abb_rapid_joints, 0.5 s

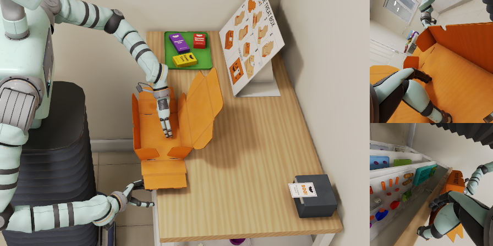R joints -17 33 -8 108 104 -34 -142, 380 -263 857, 93 1 -38, -2 100 -3, 48, tips 12 9 104, 18 70 105, 4 70 105. L joints 50 38 -65 93 80 -51 -17, 451 34 873, 20 1 -98, -9 100 -1, 81, tips 14 8 103, 18 -85 105, 4 -90 105. Torso joints 331. Base. Camera 330 -1157 2190, 11 67 -73, 99 -9 6
T_ROB_R: MoveAbsJ [-17.4,33.2,-8.0,107.8,104.3,-34.4,-142.0], vmax, fine, tool0;
T_ROB_R: g_MoveTo 47.9;
T_ROB_R: Set_thumb [12.4,9.5,104.3];
T_ROB_R: Set_index [17.6,69.7,105.1];
T_ROB_R: Set_middle [4.1,70.2,104.9];
T_ROB_L: MoveAbsJ [50.3,37.7,-65.4,93.0,79.8,-50.5,-17.0], vmax, fine, tool0;
T_ROB_L: g_MoveTo 80.6;
T_ROB_L: Set_thumb [14.4,8.0,102.6];
T_ROB_L: Set_index [17.7,-85.4,105.0];
T_ROB_L: Set_middle [3.6,-89.8,105.1];
Set_torso [331.1];
Set_base [0.0,0.0,0.0];

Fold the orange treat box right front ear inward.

T_ROB_R: MoveAbsJ [-15.6,39.7,-9.0,124.1,78.2,-33.0,-106.5], vmax, fine, tool0;
T_ROB_R: g_MoveTo 48.2;
T_ROB_R: Set_thumb [12.5,9.2,104.3];
T_ROB_R: Set_index [17.6,70.0,105.1];
T_ROB_R: Set_middle [3.3,69.2,104.9];
T_ROB_L: MoveAbsJ [50.1,37.0,-66.0,91.8,79.1,-50.8,-17.2], vmax, fine, tool0;
T_ROB_L: g_MoveTo 67.9;
T_ROB_L: Set_thumb [15.9,5.9,102.8];
T_ROB_L: Set_index [20.7,-74.1,107.4];
T_ROB_L: Set_middle [3.5,-89.7,105.2];
Set_base [0.0,-0.1,0.0];
